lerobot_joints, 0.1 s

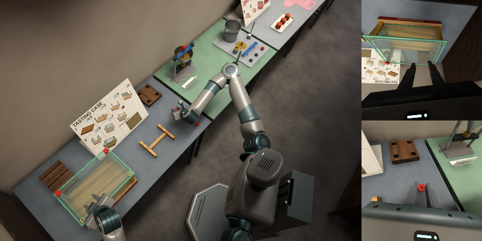R joints 110 58 -120 131 51 -94 -59, 577 -419 51, 48 -49 -73, -71 -70 0, 26. L joints 102 54 -74 99 -97 79 -143, 726 302 282, 61 -21 -77, 20 97 -11, 42. Torso joints 614. Base. Camera 348 400 1437, 11 -47 -87, -94 -33 6
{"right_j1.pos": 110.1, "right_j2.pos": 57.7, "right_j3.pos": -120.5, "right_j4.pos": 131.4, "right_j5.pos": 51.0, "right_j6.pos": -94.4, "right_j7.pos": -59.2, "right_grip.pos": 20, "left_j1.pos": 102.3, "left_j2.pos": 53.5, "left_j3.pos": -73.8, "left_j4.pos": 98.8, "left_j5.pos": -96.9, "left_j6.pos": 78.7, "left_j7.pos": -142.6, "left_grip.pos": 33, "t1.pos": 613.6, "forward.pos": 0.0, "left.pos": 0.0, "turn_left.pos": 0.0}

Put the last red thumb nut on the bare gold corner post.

{"right_j1.pos": 110.5, "right_j2.pos": 50.6, "right_j3.pos": -118.1, "right_j4.pos": 132.1, "right_j5.pos": 56.3, "right_j6.pos": -98.1, "right_j7.pos": -53.5, "right_grip.pos": 0, "left_j1.pos": 102.4, "left_j2.pos": 53.5, "left_j3.pos": -73.8, "left_j4.pos": 98.7, "left_j5.pos": -96.8, "left_j6.pos": 78.7, "left_j7.pos": -142.6, "left_grip.pos": 33, "t1.pos": 612.5, "forward.pos": -0.1, "left.pos": 0.0, "turn_left.pos": 0.0}
